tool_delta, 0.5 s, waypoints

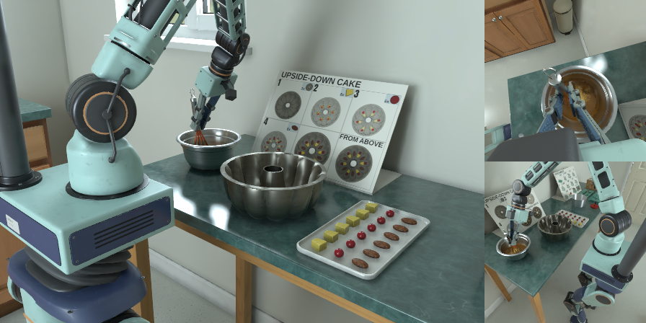R -125 338 1271, -36 87 33, 66 -1 75, 14. Base. Camera 473, 0 34 94, 100 0 0

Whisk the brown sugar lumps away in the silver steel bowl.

R462536480501501500486 B500500500
